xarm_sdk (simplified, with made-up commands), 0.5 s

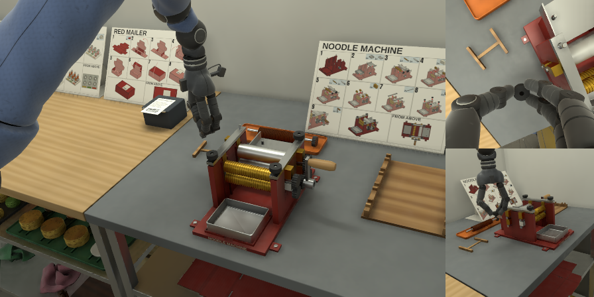R 583 -633 172, 1 1 -100, -91 -42 -1, 16, tips 0 -20 175, 15 17 176, -15 21 178. Base. Camera -506 -666 760, 85 -1 -52, -7 -99 -11
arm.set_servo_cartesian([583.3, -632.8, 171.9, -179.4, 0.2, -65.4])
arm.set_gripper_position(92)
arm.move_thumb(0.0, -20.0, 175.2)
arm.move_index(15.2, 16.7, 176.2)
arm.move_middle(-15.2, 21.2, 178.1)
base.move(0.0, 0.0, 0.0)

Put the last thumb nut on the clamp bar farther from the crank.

arm.set_servo_cartesian([558.0, -704.8, 230.2, -179.9, -0.3, -16.2])
arm.set_gripper_position(10)
arm.move_thumb(0.0, -4.0, 169.2)
arm.move_index(15.2, 9.7, 174.2)
arm.move_middle(-15.2, 2.5, 170.4)
